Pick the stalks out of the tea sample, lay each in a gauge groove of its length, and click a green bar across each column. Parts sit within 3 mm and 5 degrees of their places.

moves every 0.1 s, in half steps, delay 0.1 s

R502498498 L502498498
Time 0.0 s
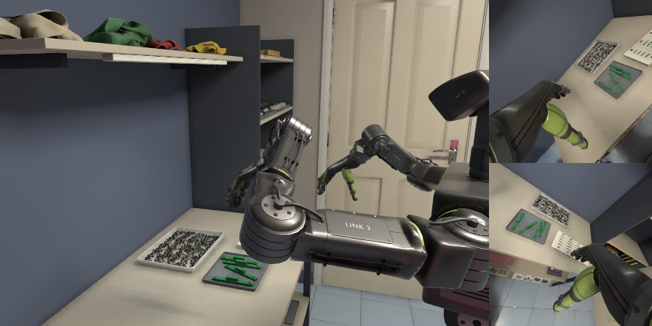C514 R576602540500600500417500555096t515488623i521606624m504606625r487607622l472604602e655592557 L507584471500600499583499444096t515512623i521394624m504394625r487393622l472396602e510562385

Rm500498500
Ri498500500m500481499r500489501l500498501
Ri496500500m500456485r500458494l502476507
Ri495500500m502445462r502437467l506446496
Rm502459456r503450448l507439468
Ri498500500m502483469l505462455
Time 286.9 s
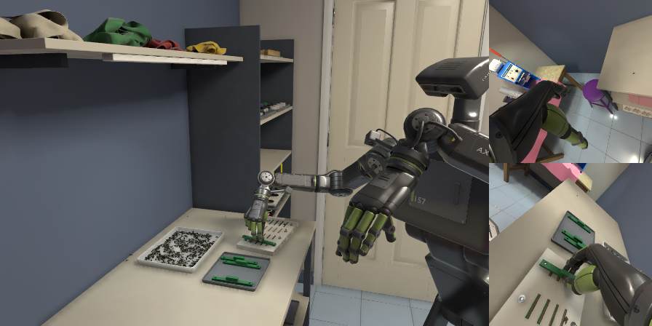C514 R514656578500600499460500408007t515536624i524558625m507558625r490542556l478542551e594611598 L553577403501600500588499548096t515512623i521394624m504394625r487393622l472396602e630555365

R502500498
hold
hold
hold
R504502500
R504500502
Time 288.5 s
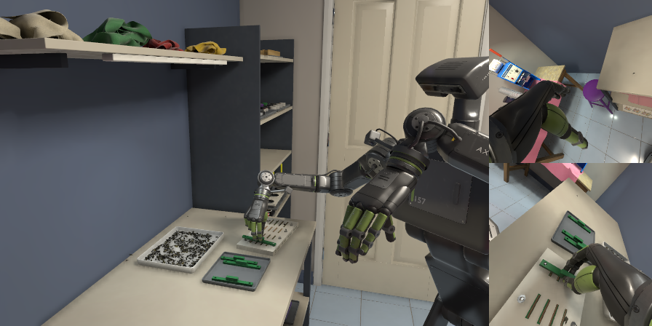C514 R514656578501600500460500408007t515536624i523558625m506558625r490543555l478542551e594611598 L553577403501600500588499548096t515512623i521394624m504394625r487393622l472396602e630555365

R502500498
R504500502
hold
hold
hold
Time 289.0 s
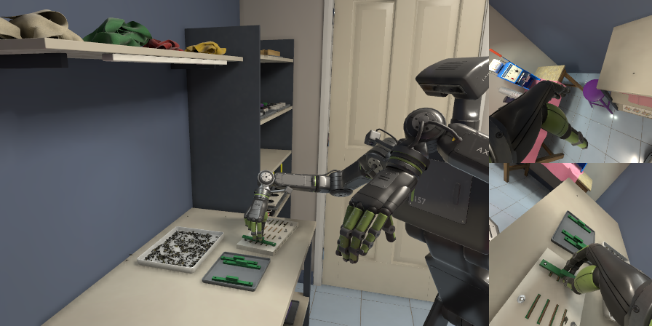C514 R514656578501600500460500408007t515536625i523558625m506558625r490543555l478542551e594611598 L553577403501600500588499548096t515512623i521394624m504394625r487393622l472396602e630555365

hold
R502496500
R504494500
R504492500
R504490498
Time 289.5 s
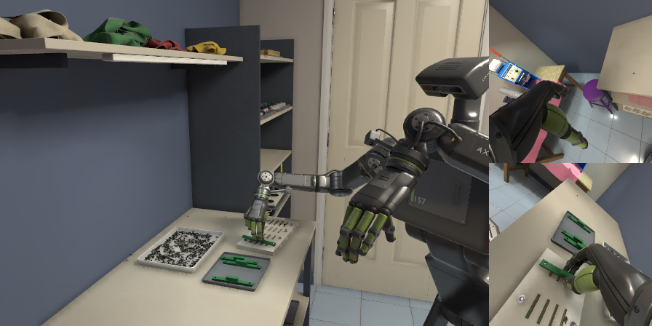C514 R514655578501600500460500408007t515536625i523558625m506558625r490543555l478542551e595611598 L553577403501600500588499548096t515512623i521394624m504394625r487393622l472396602e630555365

hold
R502494500
hold
hold
hold
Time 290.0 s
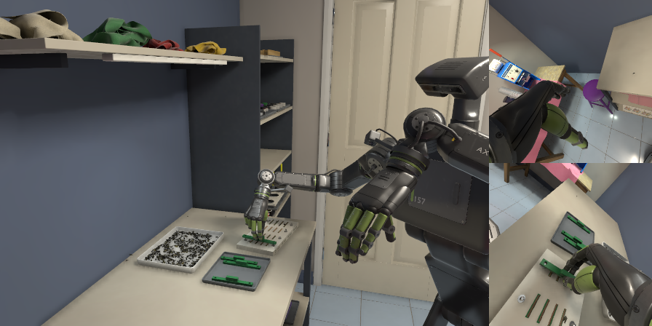C514 R515654578501600500460500408007t515536625i523558625m506558625r490543555l478542551e595611598 L553577403501600500588499548096t515512623i521394624m504394625r487393622l472396602e630555365

R500498498500504502500
R500498498500506502500
R502500498500504500500
R502504498
R502506500
